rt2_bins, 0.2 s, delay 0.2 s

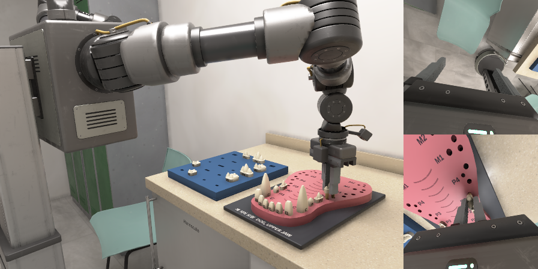R 495 -479 66, 0 0 -100, -36 -93 0, 14. L 413 457 268, 0 0 -100, 0 -100 0, 110. Base. Camera -233 -853 400, 62 75 -23, 76 -65 -5

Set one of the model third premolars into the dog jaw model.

0 128 128 123 128 128 128 255 128 128 128 128 128 128 0 128 128 128
